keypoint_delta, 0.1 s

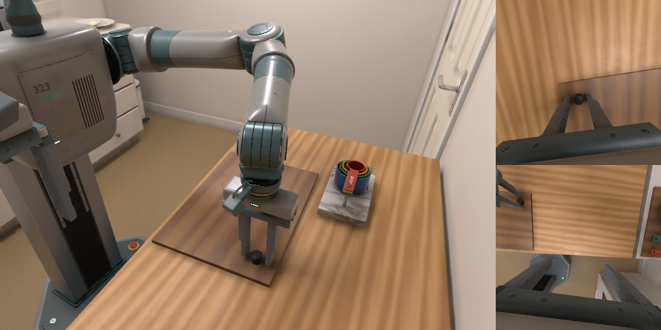R -278 313 269, 0 100 0, -48 0 -87, 128. L 27 535 445, 0 100 0, -91 0 41, 42. Camera 568, 1 58 82, 100 -1 0

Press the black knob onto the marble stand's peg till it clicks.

R500500500 L499504500501500499501500499
